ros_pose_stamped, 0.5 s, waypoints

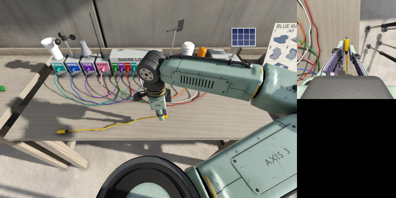R 535 -54 94, -2 -18 -98, -100 5 1, 14. Base. Head 0 50. Camera 232 0 564, 64 0 -77, 0 -100 0
pose: {position: {x: 0.5345, y: -0.0544, z: 0.0945}, orientation: {x: 0.688, y: -0.720, z: 0.060, w: 0.069}}
gripper: {position: 0.0136}
base: {forward: 0.0000, left: 0.0000, turn_left: 0.000}
head: {pan: -0.002, tilt: 0.879}

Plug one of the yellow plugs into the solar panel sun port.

pose: {position: {x: 0.5343, y: -0.0550, z: 0.0937}, orientation: {x: 0.688, y: -0.720, z: 0.066, w: 0.065}}
gripper: {position: 0.0005}
base: {forward: 0.0466, left: -0.0849, turn_left: -0.002}
